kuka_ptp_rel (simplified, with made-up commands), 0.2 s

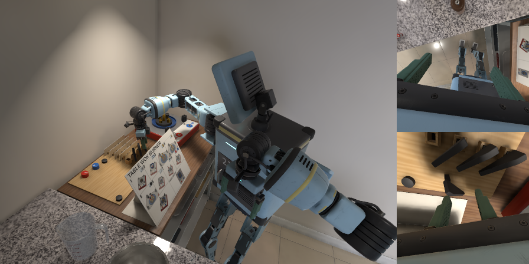R joints 101 105 -97 108 -87 91 41, 241 -574 1011, -12 9 -99, -60 -80 0, 45. L joints 133 41 -84 112 125 -105 77, 326 166 1287, 0 0 -100, 0 -100 0, 110. Torso joints 507. Base. Camera 762 402 1825, -59 -60 -54, -76 65 10

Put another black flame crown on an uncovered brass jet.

R: PTP_REL {A1 -1.55, A2 -7.63, A3 -0.25, A4 -0.55, A5 0.48, A6 -3.42, A7 11.93}
L: PTP_REL {A1 0.08, A2 0.00, A3 0.04, A4 0.06, A5 0.06, A6 -0.01, A7 0.07}
